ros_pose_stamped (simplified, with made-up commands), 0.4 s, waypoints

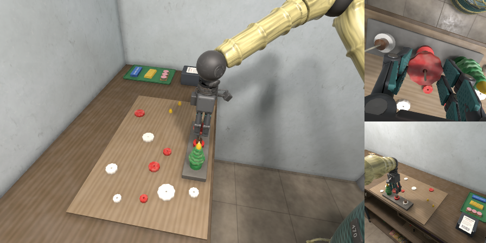R 667 -167 135, 0 0 -100, -28 96 0, 54. Camera 519 374 607, 30 -71 -64, -90 -43 5
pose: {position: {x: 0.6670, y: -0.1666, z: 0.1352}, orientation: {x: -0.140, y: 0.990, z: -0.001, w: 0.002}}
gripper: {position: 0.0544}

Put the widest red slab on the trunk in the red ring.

pose: {position: {x: 0.6670, y: -0.1667, z: 0.0892}, orientation: {x: -0.140, y: 0.990, z: 0.002, w: 0.002}}
gripper: {position: 0.0448}
